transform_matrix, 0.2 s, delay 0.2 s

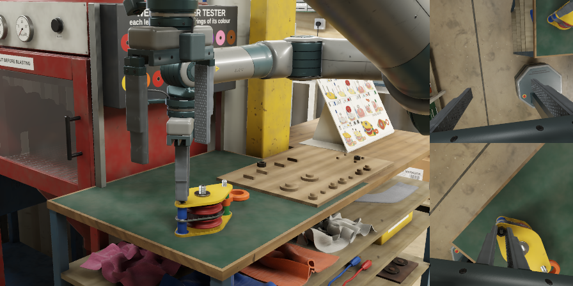R 596 167 95, 0 0 -100, 53 -85 0, 18. L 409 419 282, 0 0 -100, 0 -100 0, 128. Base. Camera -68 985 474, 56 -79 -25, -81 -58 2
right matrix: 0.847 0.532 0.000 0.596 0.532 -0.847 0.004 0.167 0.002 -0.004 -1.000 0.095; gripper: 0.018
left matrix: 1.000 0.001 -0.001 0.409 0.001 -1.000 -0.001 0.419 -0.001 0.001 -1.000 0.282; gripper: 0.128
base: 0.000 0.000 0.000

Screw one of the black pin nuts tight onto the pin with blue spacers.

right matrix: 1.000 -0.028 0.001 0.596 -0.028 -1.000 0.002 0.167 0.001 -0.002 -1.000 0.095; gripper: 0.009
left matrix: 1.000 0.001 0.000 0.408 0.001 -1.000 0.000 0.418 0.000 0.000 -1.000 0.282
